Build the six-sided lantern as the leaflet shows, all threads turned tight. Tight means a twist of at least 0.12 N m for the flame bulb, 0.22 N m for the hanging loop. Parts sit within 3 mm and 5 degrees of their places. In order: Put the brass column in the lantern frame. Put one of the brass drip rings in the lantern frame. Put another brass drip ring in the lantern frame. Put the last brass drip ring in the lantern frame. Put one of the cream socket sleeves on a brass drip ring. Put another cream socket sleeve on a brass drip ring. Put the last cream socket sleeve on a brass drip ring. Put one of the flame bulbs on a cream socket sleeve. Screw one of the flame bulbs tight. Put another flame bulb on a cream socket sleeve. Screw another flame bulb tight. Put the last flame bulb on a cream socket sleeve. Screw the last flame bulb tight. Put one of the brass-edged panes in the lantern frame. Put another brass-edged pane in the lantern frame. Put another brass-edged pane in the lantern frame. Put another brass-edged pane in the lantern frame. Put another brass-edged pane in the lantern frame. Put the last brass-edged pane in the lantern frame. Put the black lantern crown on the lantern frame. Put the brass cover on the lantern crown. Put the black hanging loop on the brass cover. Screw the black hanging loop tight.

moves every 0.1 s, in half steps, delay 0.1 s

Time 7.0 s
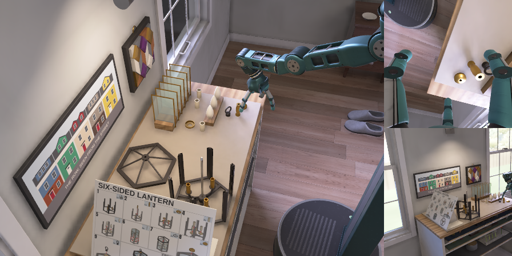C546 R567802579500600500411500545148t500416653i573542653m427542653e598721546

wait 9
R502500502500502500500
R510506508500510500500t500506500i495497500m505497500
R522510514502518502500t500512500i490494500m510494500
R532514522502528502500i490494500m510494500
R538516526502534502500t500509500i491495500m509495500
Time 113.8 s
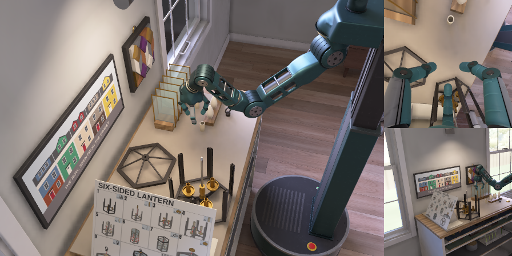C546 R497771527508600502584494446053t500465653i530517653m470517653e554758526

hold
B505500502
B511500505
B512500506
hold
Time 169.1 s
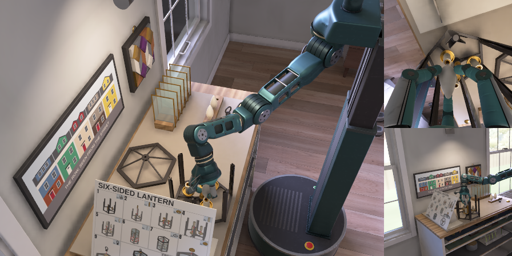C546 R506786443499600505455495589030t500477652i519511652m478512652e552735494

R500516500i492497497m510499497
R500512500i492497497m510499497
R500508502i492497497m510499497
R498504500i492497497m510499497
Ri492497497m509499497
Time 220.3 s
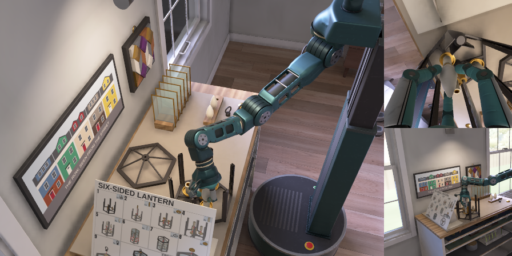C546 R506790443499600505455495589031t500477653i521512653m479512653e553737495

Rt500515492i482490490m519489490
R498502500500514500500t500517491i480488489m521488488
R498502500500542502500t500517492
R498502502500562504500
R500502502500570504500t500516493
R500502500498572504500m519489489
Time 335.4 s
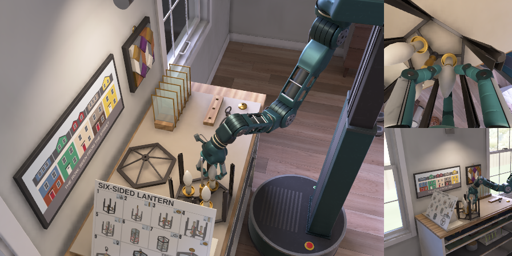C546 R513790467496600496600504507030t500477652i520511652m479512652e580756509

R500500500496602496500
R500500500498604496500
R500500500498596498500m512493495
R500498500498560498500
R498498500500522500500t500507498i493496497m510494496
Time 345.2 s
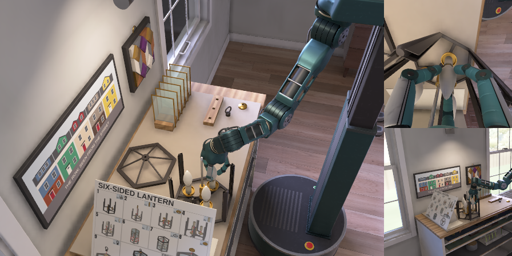C546 R513790467495600497565501424030t500477652i519511652m479512652e574747500

Rt500502499i497498499m503498499
R498500500498498500500t500499500i501500500m499500500
R498500500500490500500t500499500m499501500
R500500500502458500500t500498500i501501500m498501500
R500500500502422502500
R500500502502404502500
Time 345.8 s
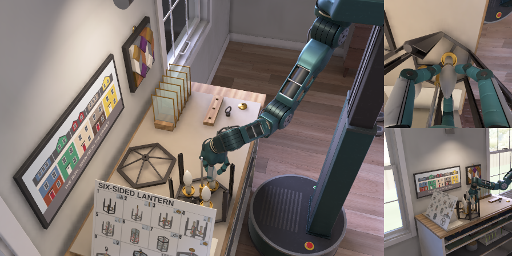C546 R513790467496600497580501440034t500475652i521512653m477513652e577751503

R500500502504398504500i500500499m501500500
R500500502504396504500
R500500502502404504500
R500500500500440504500i501501500
hold
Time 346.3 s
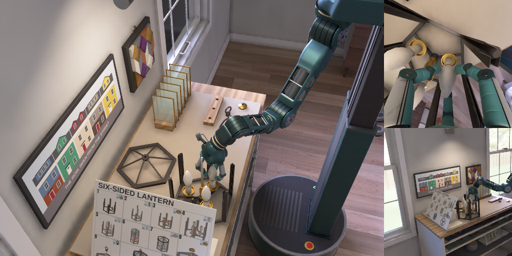C546 R513790467496600496597505525035t500475652i522512652m477513653e581758512

hold
R500500502500500500500
hold
hold
R500500500500502500500t500501501i498499501m503499500
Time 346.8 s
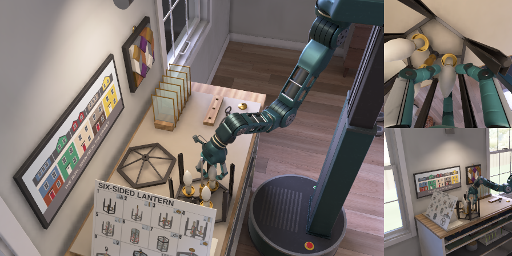C546 R513790467495600496596506529035t500475652i522513652m477513653e581758513

Rt500504501i497498501m504497500
R500500500500504498500i496498500m501500500
R500500500500510498500t500501500i495497500
R500502500500542498500t500503498i496498498m504498498
R502502500498576496500t500507497i493496496m510494496
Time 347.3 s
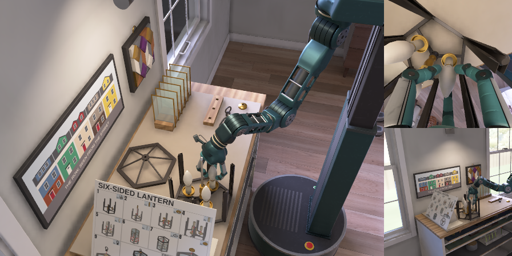C546 R513790467496600496599504514032t500476653i520511653m478513653e580757511

R500500500496596496500t500509497i492495496m511493496
R500500500498602498500
R500500500498604498500t500509497i491495496m511493495
R500500500498596496500t500509496i490494495m512492494
R498500500498560498500t500510496i489494495m513492494
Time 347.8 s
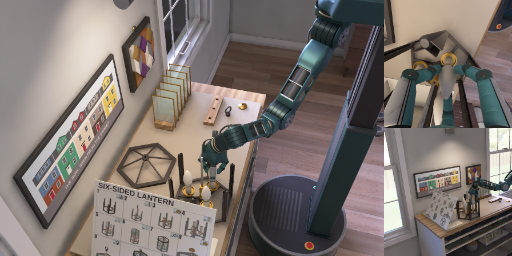C546 R513791467496600497568500427030t500477652i519511652m479512653e575748501

Rm513492494
Rt500508497i490495496m511493495
Rt500507497i491495496m510494496
Rt500506498i492496497m509494497
Ri492496497m509494496
Rt500503499i496498499m505497498
Rt500501500i499500500m500500499
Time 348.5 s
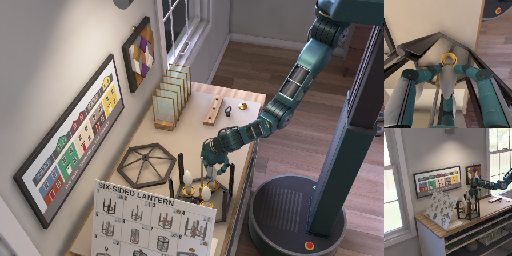C546 R513791467496600497566501424031t500477653i520512653m478513653e574747500

R498500502500498500500t500499500i501500500m499500500
Rt500498500i501501500m499501500
R500500500500476500500
R500500500502438502500
R500500500502410502500i500500499
R502500502504400504500
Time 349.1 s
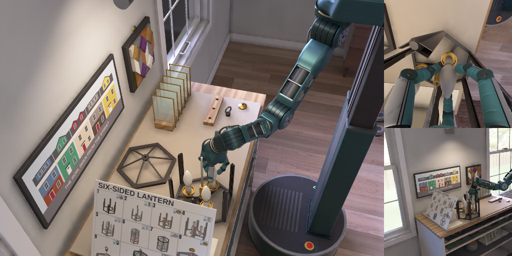C546 R513791467496600497585502448035t500475653i522513653m477513653e577752504

R502500502504398504500
R500500502504398504500
R498500500502420504500
R500500500500460502500
hold
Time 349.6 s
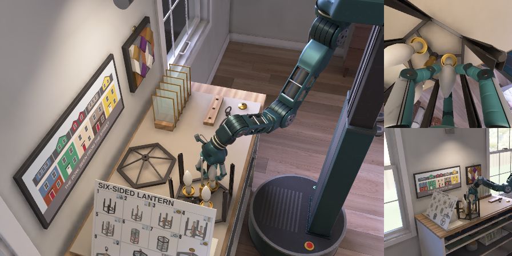C546 R513790467496600496596505529035t500474653i522513652m477513653e581758512

hold
Rt500503499i498499500m504498499
Rt500506499i496498500m505497499
Rt500505500
Rt500501499i499499499m502499499
Rt500506497i492495496m509495496
Rt500513494i484491492m517490492
R500500502500506500500t500517492i480489489m521488488
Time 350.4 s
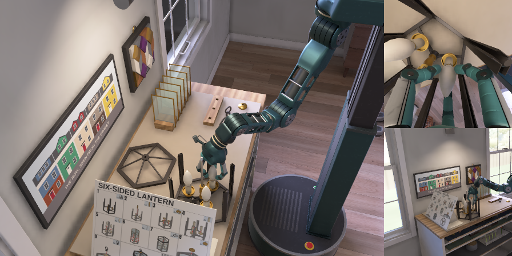C546 R513790467496600496596505529031t500476652i520511652m479512652e581758512

R500502502498532498500t500516493
R500502500498560498500
R500502500498574498500t500513495i485491492m517490491
R500502500498576498500t500511496i487492494m515491493
R500502500498578496500t500510496i488493494m514492493
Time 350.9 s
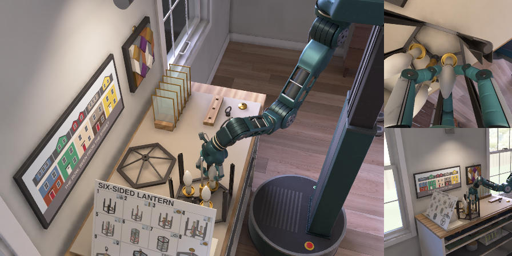C546 R513791467495600496599504485029t500477652i519511652m480512652e579755507

R500502500498578496500
R500502500498576496500t500512495i485492493m517490492
R498502502498570496500t500511495i486492493m516491492
R498502502498544498500
Rt500511496
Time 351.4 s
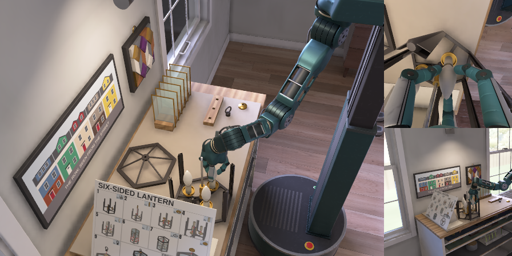C546 R513791467496600497566501425029t500477651i519511652m479512652e574747500

R498500502500502500500t500512495i484491492m518489491
Rt500514494i482490490m520488489
Rt500511496i486492493m516490492
Rt500504499i495497498m506497498
Rt500499500i501500500m499500500
R498500502498496498500t500499500i501501500m499501500
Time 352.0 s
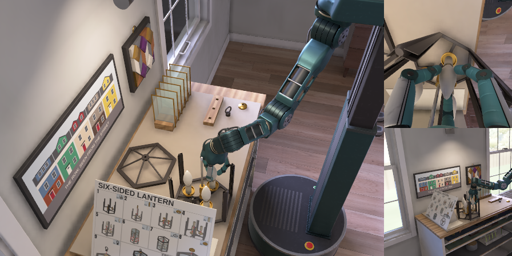C546 R513791467495600497565501424031t500477652i520512652m479512653e574747500

R498500500500490500500t500498500i501501500m499501500
R500500500500462502500
R500500500502428502500
R500500502502410502500
R500500500502406504500
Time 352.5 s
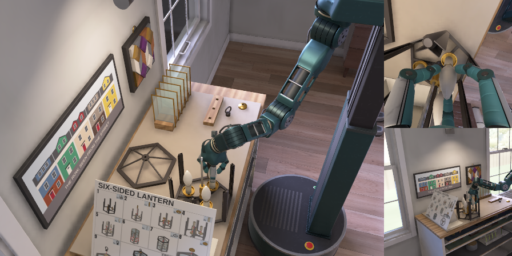C546 R513791467496600497592502461034t500475652i522512652m477513653e578753505

R500500502502406504500
R500500500504412504500
R500500500502446504500t500501500
R500500500500480502500
hold
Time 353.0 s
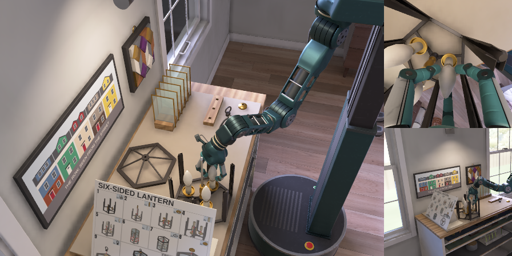C546 R513791467495600496598505520034t500475652i521512652m477513653e581757512

hold
Rt500502501i498499501m503498500
Rt500504501i497498501m505497500
Rt500499500i496498500
Rt500503499i496498498m505497498
Rt500510496i488493494m513493494
Rt500516493i482489490m519489489
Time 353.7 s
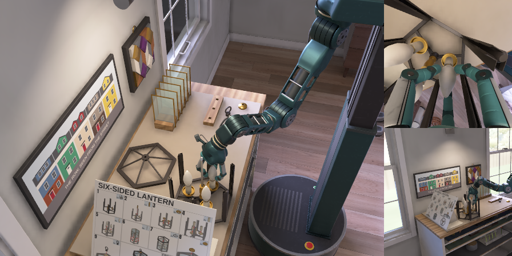C546 R513791467495600496598505520031t500476653i520512653m479512653e581757512

R500500502500506500500t500517492i480488489m521488488
R500500502498530498500t500511495i486492493m515491492
R500500502498556496500t500512495i485491492
R500500502498568496500t500513494i483490491m518490490
R500500500498570498500t500515493i482489490m520488489
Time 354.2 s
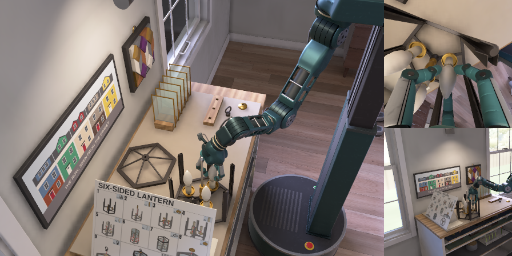C546 R513791467496600496600504492029t500477652i519511652m479512653e580755508

R500500500498572498500t500516493i481489489m521488488
R500500500498572498500
R500500500498572496500
R500498502498568496500
R500496500498542500500
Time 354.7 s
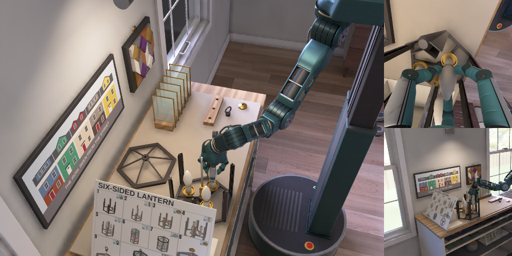C546 R513792467496600497575501433028t500478652i518511651m480512652e575748501

R498494500500518500500
hold
hold
Rt500511495i486492493m516491492
Rt500504499i495497498m505497498
Rt500499500i499500500m499500500
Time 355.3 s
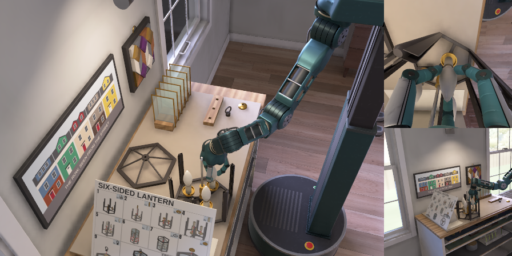C546 R513792467496600497566500425028t500478652i519511652m480512652e574747500

Rt500498500i501500500m499501500
Ri501500499m499501499
Rt500498499i501500499m499501499
R502500500500500500500t500496500i502501499m497502500
Rm497502500
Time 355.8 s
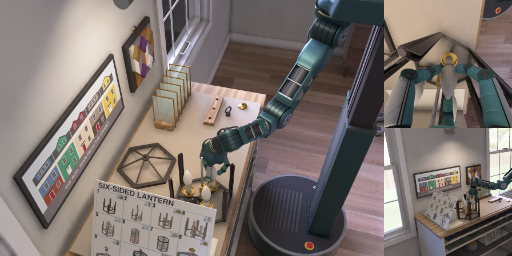C546 R513791467496600497565500424034t500476652i522513652m477513652e574747500

Rm498501500
Ri501501500
R500496502t500499500
R500474500t500498500i501501500
R500446500
